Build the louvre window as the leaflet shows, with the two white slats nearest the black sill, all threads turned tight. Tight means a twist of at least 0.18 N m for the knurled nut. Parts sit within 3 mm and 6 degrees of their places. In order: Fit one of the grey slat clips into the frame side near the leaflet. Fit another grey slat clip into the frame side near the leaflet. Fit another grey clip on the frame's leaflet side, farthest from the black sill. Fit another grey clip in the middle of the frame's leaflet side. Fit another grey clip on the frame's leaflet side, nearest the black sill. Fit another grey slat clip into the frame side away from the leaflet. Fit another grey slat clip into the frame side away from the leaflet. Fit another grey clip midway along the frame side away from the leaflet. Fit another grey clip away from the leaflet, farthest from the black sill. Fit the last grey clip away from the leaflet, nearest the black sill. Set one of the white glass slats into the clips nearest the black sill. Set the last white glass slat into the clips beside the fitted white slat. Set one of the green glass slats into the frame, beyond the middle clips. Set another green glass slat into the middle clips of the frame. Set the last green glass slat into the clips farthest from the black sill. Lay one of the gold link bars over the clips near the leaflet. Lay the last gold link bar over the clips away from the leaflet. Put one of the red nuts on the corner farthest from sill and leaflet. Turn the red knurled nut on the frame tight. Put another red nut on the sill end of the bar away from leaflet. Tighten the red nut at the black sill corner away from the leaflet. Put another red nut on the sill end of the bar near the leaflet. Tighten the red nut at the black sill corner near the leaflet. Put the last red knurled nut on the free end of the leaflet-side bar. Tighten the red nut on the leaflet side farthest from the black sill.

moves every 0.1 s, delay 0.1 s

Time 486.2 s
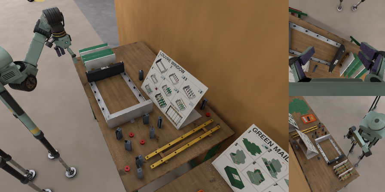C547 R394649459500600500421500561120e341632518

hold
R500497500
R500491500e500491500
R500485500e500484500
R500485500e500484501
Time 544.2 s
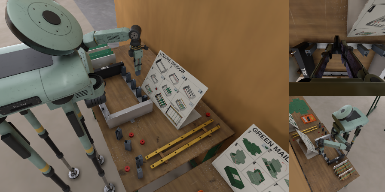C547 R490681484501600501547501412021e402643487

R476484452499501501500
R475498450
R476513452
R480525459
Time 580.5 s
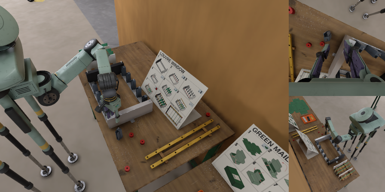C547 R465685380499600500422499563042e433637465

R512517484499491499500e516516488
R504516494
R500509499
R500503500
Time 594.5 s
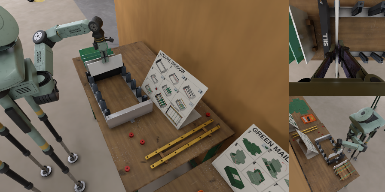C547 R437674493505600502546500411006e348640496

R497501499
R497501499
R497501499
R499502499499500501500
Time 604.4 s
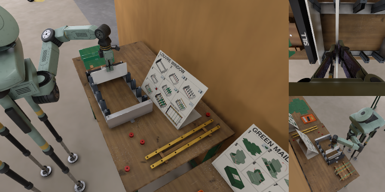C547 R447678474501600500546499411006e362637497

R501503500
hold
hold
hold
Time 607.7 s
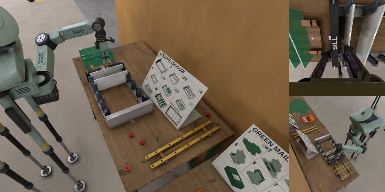C547 R434681507501600499546499411024e348645498

R477498555e494493496
R477498555
R477498555
R477498555
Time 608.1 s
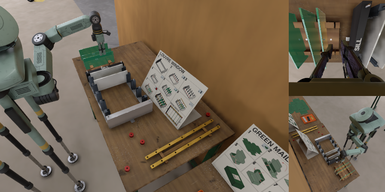C547 R424680531500600499546499411024e345644497

R477498555
R477499555
R478499555
R480500551
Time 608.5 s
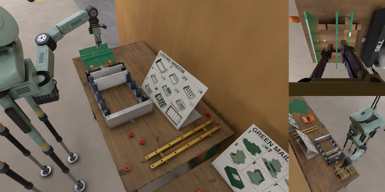C547 R414679554501600498546498411024e349646499

R483503543502501501500
R488508530
R494513516
R499512506
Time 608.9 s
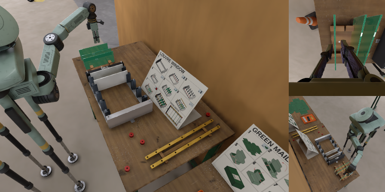C547 R407680572500600499545499411024e360647501

R501507502
hold
hold
hold
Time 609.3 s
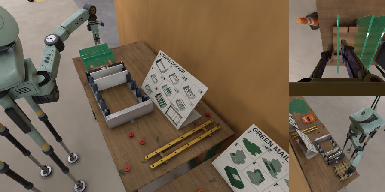C547 R407683574500600500545500411024e360648501

R490501494500500500494
R482505488
R480514487500499499500
R486523491
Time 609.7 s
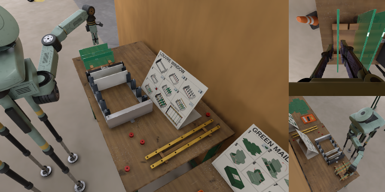C547 R403684571499600500545500411018e353649500

R493525496
R497519498500500500482
R500510499500500500500
hold
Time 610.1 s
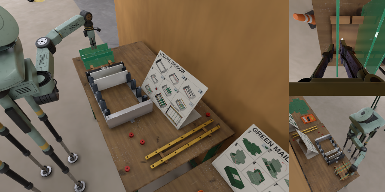C547 R399693569500600501546500411015e344653500

hold
hold
hold
hold
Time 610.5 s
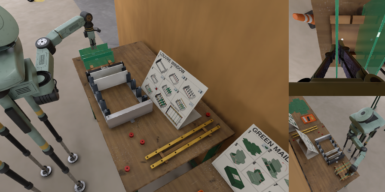C547 R399694569500600500546500411006e344653500

hold
R500498500
R500487501
R501473499
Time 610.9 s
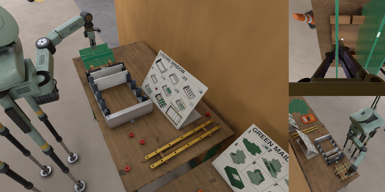C547 R399694569500600500546500411006e344653500

R504458492
R508450483
R514448474
R518453465
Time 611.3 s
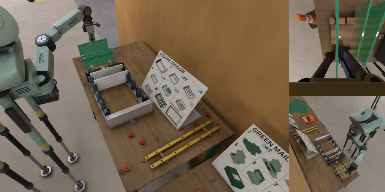C547 R401679566500600500546500411006e347646498

R521464459
R523473454500500499500
R526485450e492498497
R528493447
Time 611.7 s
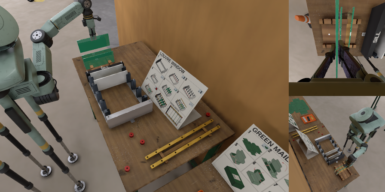C547 R409663549501600501546501411006e345637494

R528498447
R529498445499500499500
R529498444e504502502
R529498444
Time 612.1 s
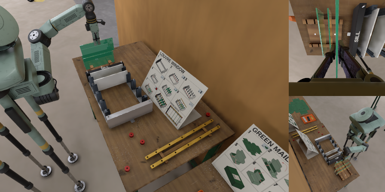C547 R421662527501600502546501411006e344636493

R529499445499500499500
R529498445e516498503
R529498444500500499500
R529499445
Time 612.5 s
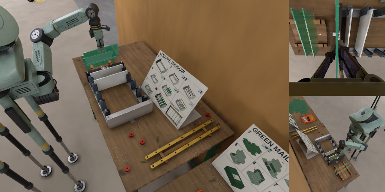C547 R432661504502600502546500411006e348636494

R529499445e527494502
R529499445499500499500e530495502
R529500445
R529501446500500499500
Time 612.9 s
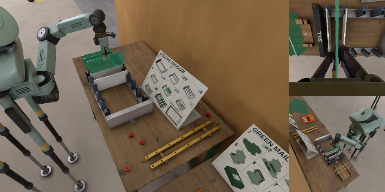C547 R444661480503600502547500411006e359633494

R529502445e540496498
R528504446e544501499
R529506446499501499500e550506498
R528506448500500498500e548504494
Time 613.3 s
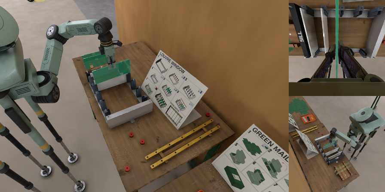C547 R456662457504600502547500412006e376629493

R523511457e538502492
R517516467e531507495
R510519480e524518502
R504517492e512518506
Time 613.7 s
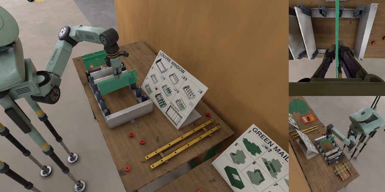C547 R465667439505600503547500412006e393631490

R501509499
hold
hold
hold
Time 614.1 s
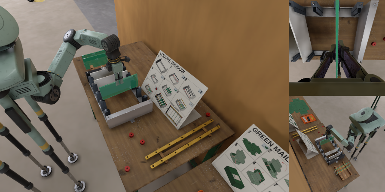C547 R466672436505600502547499412006e397636491

R500499501
R500501501500501500500
R500503501
R500503500500501500500
R499502500
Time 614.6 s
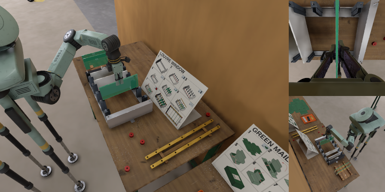C547 R467673437505600502546499411006e397636491

R499502500
R500502500
R499502499
R498501498
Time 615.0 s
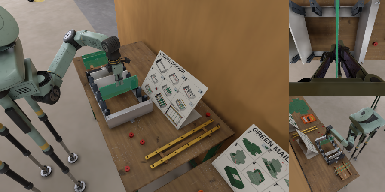C547 R467674437505600502545499411006e397637492

R497501498
R497501499
R499502500499500502500
R501502501498500503500
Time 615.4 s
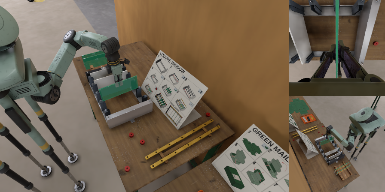C547 R466675436505600502545499411006e396637492

R503503501498500503500
R503503501499500503500
R502503501
R501503501
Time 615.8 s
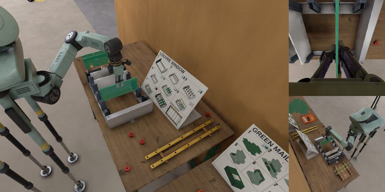C547 R466677437501600500545499411006e398639492

R500502501
R500502501
hold
hold
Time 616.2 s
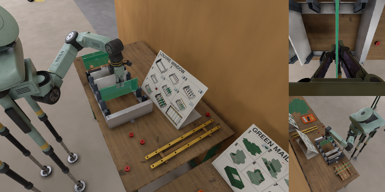C547 R467679437500600500545500411006e398639492

hold
R500509500
R500520500
R500527500
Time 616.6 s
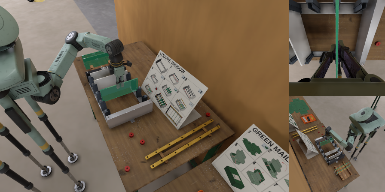C547 R467680437500600500545500411006e398640492

R500527500
R500522500
R500516500499500500500
R499508500
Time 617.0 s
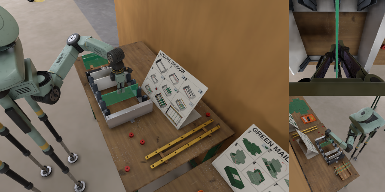C547 R467692437500600500546500411006e398645494

hold
R500500500500500501500
hold
R500501500500500501514
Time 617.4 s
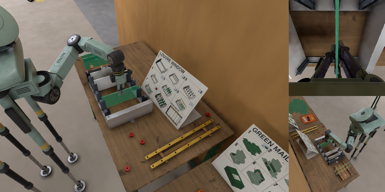C547 R467694437501600499546499411006e398646495

hold
R500500500
hold
hold
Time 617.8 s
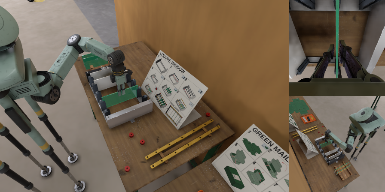C547 R467694437500600499546499411019e398646495

hold
hold
hold
R500498500
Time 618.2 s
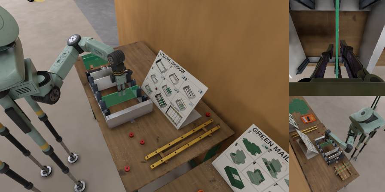C547 R467694437500600499546499411020e398646495

R500486501
R498475504500500500504
R491471520
R484475538
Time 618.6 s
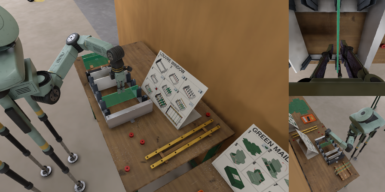C547 R466687438500600499546499411023e398643494

R478485551e461508514
R476493557e458514514
R476498557e453502508
R475499558e452496503
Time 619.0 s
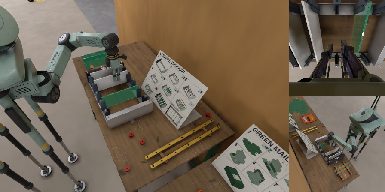C547 R457681460500600499546499411024e383645499

R474498557e458501502
R475499558e459497498
R476498558e464495496
R475497559e470500497
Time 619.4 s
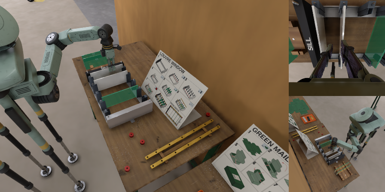C547 R447680485500600499546499411024e364645500

R475498558e476504498
R475499557e477494494
R475498558e481492493
R475497558502500500500
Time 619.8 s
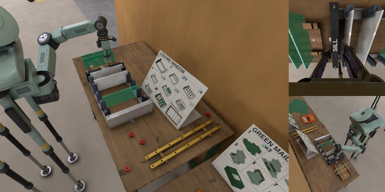C547 R437679509500600498546499411024e352644499

R475498559
R476499557
R479501550
R483504541
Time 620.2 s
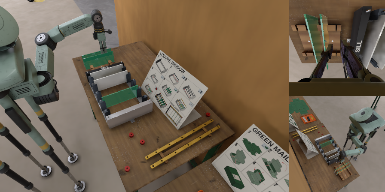C547 R426678534500600499546499411024e348645498

R491510525
R496515512
R500511503
hold
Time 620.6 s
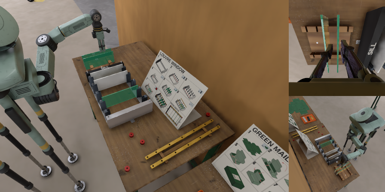C547 R422683543500600499546500411024e348647499

hold
hold
R491502493500500500494
R482506487
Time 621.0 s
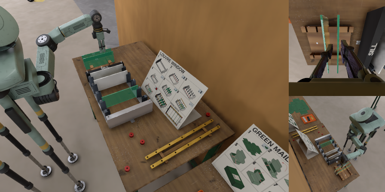C547 R422683543500600500546500411024e348648499

R480515487
R486524490e477500492
R493525495500500500500e485498494
R497519498500500500482
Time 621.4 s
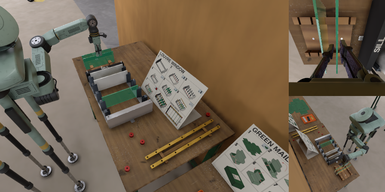C547 R415691538500600500546501411018e338649497

R500511500
hold
hold
hold
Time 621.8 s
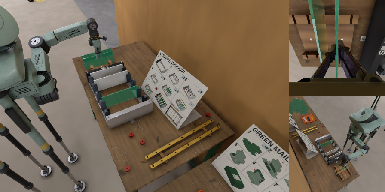C547 R415695538500600500546500411006e337650496

hold
hold
hold
R500497500
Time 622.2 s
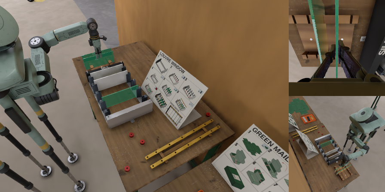C547 R415695538500600500546500411006e337650496

R500486500
R501472498
R507460487
R513455474
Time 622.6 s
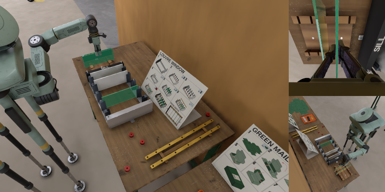C547 R415687537500600500546500411006e337647496

R520458462500500499500
R524465454e509484496
R526470449500500499500e513491500
R527472448500500499500e517495503
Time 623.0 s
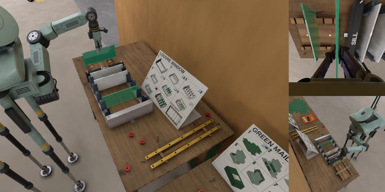C547 R424671520501600501546501411006e341639493

R527476448500500499500e520494503
R529480446500500499500e524494504
R529487444500500499500e525493503
R530494443
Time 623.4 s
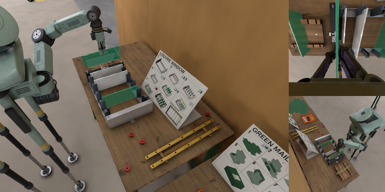C547 R435662498502600502546501411006e349636494

R529497444500500499500
R530498443500500499500
R529503445500500498500e532492498
R528508446e539502502
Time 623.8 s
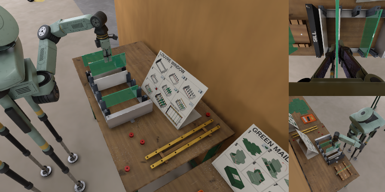C547 R447661474503600502546501411006e361630493

R524515455e534505503
R519520466500500499500
R510521480
R504518492e507513506
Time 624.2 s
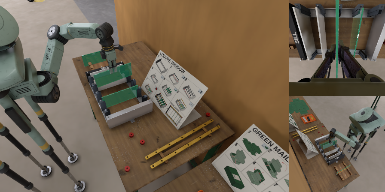C547 R456668456504600503546501411006e375630493

R501511499e504514507
R500504500
hold
hold
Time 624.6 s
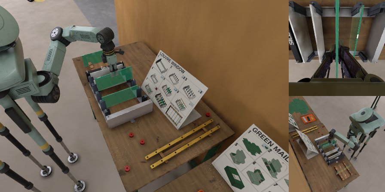C547 R457672455505600503546500411006e377634495

hold
R501501501
R500502501499500500500
R500503500
R500502500
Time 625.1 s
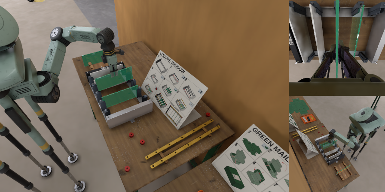C547 R457673456505600502546500411006e377634495

R500502500
R500502500
R499502499
R497501498
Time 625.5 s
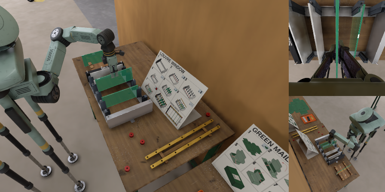C547 R457675456505600502546499411006e376635496

R496501498
R497501499
R500502500499500501500
R502503501499500502500
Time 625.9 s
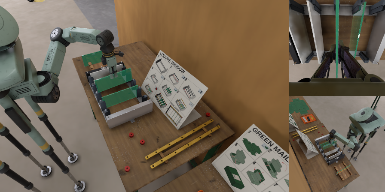C547 R456676455505600502546499411006e376635496

R503503502499500503500
R502503502499500503500
R502503501499500502500
R501502500
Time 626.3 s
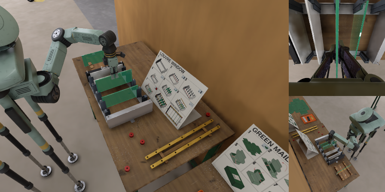C547 R457677456501600500546500411006e378636496

R501502500
R500502500
hold
hold
